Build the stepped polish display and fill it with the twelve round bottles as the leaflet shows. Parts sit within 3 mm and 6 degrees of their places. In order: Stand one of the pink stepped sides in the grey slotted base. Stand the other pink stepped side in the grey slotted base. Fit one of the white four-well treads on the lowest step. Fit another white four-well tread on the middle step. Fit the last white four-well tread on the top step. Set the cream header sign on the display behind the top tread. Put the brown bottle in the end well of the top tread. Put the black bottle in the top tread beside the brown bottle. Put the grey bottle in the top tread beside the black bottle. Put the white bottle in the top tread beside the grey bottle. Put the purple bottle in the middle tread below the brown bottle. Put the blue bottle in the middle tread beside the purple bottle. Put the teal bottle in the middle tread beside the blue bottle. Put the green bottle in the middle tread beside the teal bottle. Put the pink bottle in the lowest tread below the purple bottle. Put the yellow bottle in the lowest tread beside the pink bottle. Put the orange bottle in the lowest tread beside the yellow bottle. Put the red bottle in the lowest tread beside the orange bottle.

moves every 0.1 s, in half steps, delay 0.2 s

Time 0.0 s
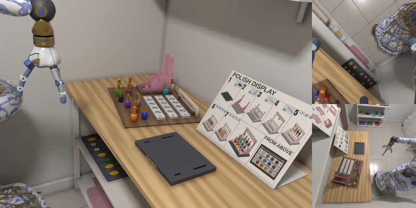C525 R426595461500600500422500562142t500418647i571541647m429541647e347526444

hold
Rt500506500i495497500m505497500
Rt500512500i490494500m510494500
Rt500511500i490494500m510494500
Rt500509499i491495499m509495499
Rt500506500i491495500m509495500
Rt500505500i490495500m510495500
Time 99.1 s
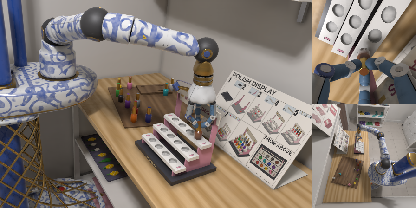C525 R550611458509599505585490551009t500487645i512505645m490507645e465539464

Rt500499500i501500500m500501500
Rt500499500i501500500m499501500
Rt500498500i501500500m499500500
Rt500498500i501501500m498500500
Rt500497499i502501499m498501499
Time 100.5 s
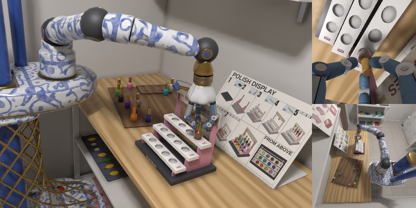C525 R550611458509599505585490551023t500480646i517509646m483510646e464539464

R494456500
R483454506t500499500i501501500m499500500
R471464515
R458478537500500502500
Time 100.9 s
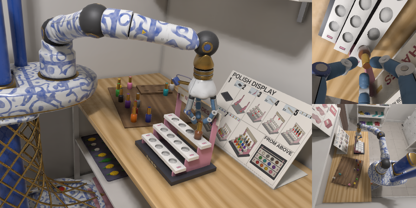C525 R549604459509599505585490551024t500480646i517510646m483510647e462535464

R448494562
R441506578499500502500
R439512585499500504500
R440514589
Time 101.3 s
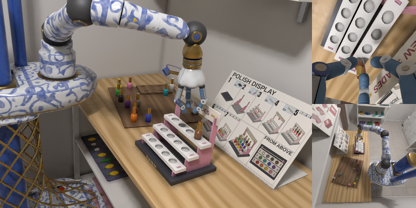C525 R540602468509600505585490551025t500479646i518510646m482510647e455528462

R440516591501500504500e476474504
R440516589
R442514589501500504500
R442516591501500504500
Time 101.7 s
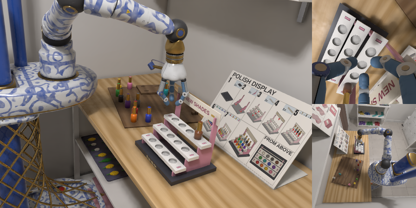C525 R526605490507600503586492551025t500479646i518510646m482510647e447519463

R445518594499500504500
R447518594
R447518594501500504500
R447520594501500504500e526486529
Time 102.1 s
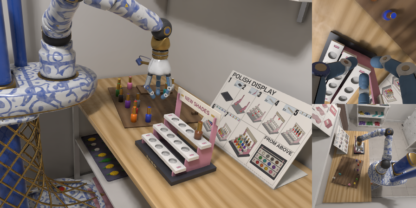C525 R514609510505600502586495551025t500479646i518510646m482510647e448512469

R449520593e533488533
R451520593499500504500e538488538
R448518591
R446518592
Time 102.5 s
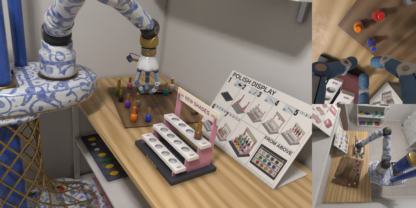C525 R504613527504600501586496551025t500479646i518510646m482510647e452509474

R446518590500500502500
R446520590
R446518590501500504500
R444518588
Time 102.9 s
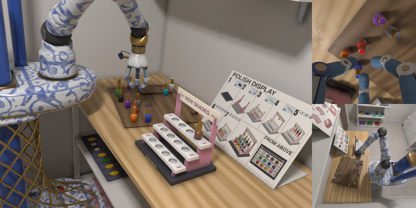C525 R492617548502600500586498551025t500479646i518510646m482510647e461506486

R446520588500500502500e548510577
R446526583e548516579
R453530576500500502500
R465536552
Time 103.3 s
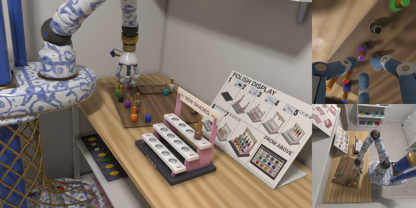C525 R480621567501600500586499551025t500479646i518510646m482510647e472506503

R480536528
R492522510
hold
R500500500
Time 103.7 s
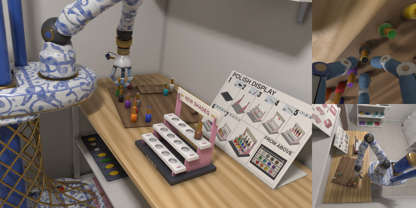C525 R474629577500600500586500551025t500479646i518510646m482510647e480510517

hold
R500502500
R500516500
R500528500
R500532500
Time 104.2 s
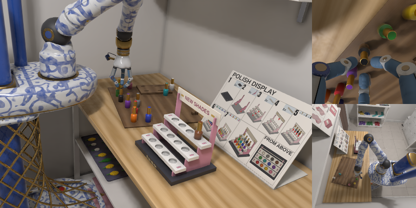C525 R474630577500600500586500551025t500479646i518510646m482510647e481511517

R500526500
R500514500
hold
hold
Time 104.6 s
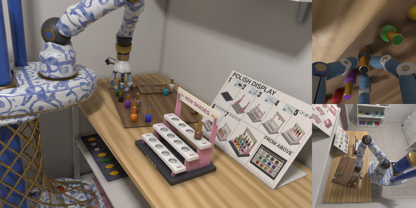C525 R474636577500600500586500551025t500479646i518510646m482510647e484515520

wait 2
Rt500504500i496498500m504497500
hold
Rt500504500m505497500
Rt500504500i496498500m505498500
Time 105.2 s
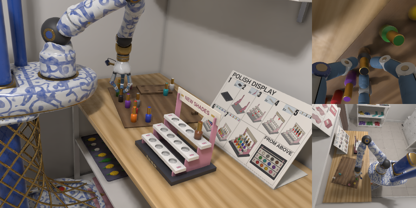C525 R474636577500600500586500551022t500481646i517509646m484509647e484516520

Rt500504500m504498500
Rt500504500i496498500
Rt500508496i489494494m512493493
Rt500516490i479488485m522487484
R501486498t500517489i478487483m524486482
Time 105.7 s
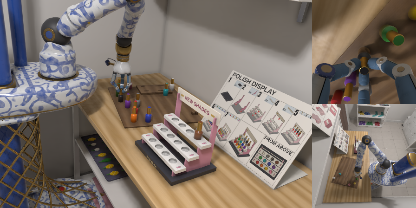C525 R474636577500600500586500551013t500486647i513508647m488507647e484516520

R503462495t500515491i480488486m521488485
R511436485t500518490i478487485m524487483
R520418472t500520488i476486482m526485480
R529418458501500498500i475486481m527485479
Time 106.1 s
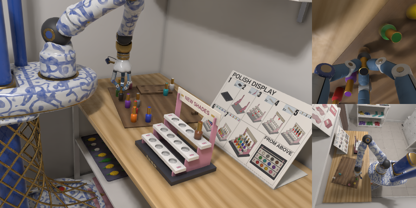C525 R474631576500600500586500551010t500487645i512507645m489506646e480510516

R536430446
R543448432t500520488i475485481
R550466420500498500500
R555478412501498498500t500521488
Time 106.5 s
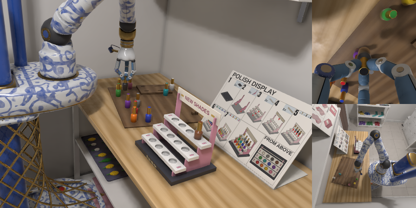C525 R480616568502600501586498551010t500487645i511507645m489506646e469503504

R556484412
R556488412500502498500
R556490410500502498500e463518441
R554488408501500496500e463522443
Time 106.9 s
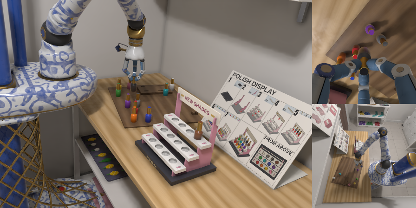C525 R492610550502600503586497552010t500487645i511507645m489506646e459503487

R554486408e467520450
R554488410499500496500e471520460
R556488412
R554486410501500496500
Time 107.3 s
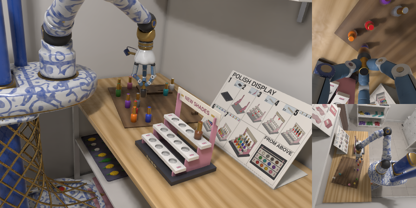C525 R503607530504600504586495551010t500487645i511507645m489506646e451508474

R554488410
R554488410
R556488412499500496500
R556488412
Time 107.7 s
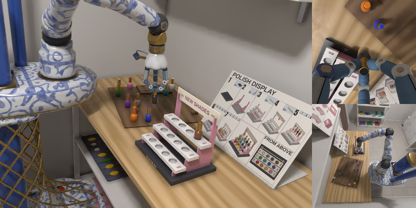C525 R515605510506600505586493551010t500487645i511507645m489506646e446513467

R558488411499500496500
R561490413501500496500
R561490413
R558494418
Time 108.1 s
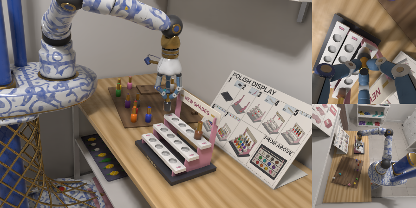C525 R527602490507600505585491551010t500487645i511507645m489506646e447519463

R556500426
R549512447
R536524472
R522524490
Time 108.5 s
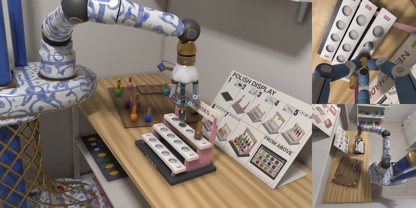C525 R539601472508600506585490551010t500487645i511507645m489506646e453527461

R510512498
R502502501500500498500
hold
hold
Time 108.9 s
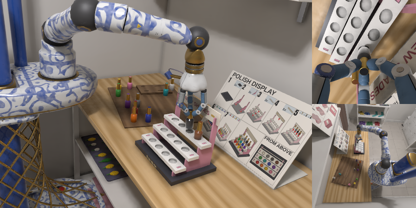C525 R544606468508600506585490551010t500487645i511507645m489506646e458532462

hold
R504504499
R506508499
R506510499
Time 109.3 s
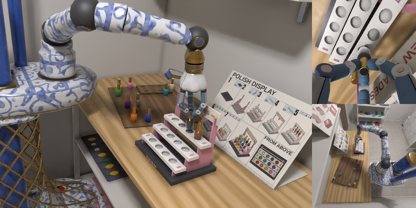C525 R544606468509599505585490551010t500487645i511507645m489506646e458532462

R502510500
R500510500t500520488m526484479
R498508500
R500508500
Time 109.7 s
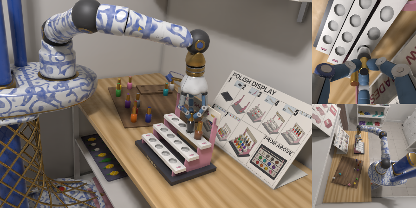C525 R545608468509599506585490551010t500487645i511507645m489506646e459533462

R500510500
R500510500
R500508500
R500506500
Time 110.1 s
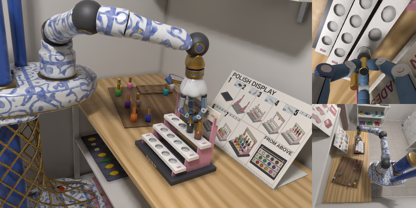C525 R545610468508599505585490551010t500487645i511507645m489506646e459534462

hold
hold
Rt500516491i481488486m521487485
Rt500506497i493496496m508495496
Rt500499500i501500500m499500500
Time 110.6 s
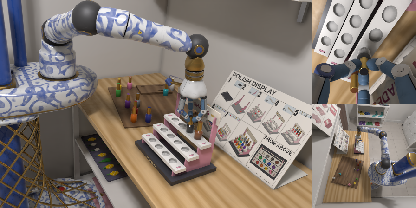C525 R545611468509599505585490551011t500486645i512507645m489506646e459535462

Rt500499500i501500500m499501500
Rt500498500i501501500m499501500
Rt500498500i501501500m499501500
Rt500496500i503502500m497501500
Rt500498500
